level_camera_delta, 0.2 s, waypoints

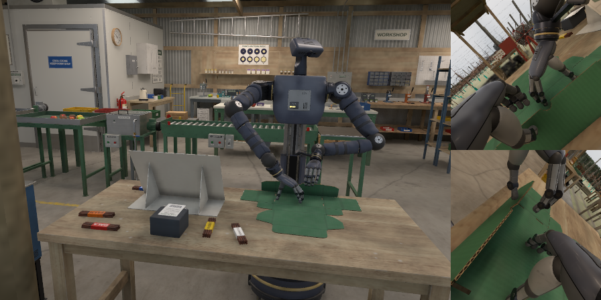R 324 596 1525, 2 100 -1, 98 -2 -20, 96, tips 16 -8 124, 21 101 125, 5 103 124, -13 101 122, -28 100 105. L 428 536 1580, -15 93 -34, 36 38 85, 40, tips 15 -21 124, 21 -75 125, 4 -77 125, -12 -79 122, -27 -80 109. Base. Camera 611, 0 23 97, 100 -2 0

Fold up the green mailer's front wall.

R499511502502499502501t498501500m500507501r500501500l500502500 L500505517517493494491t501496500i500503500m500502500r500506500l500506500 B500500500
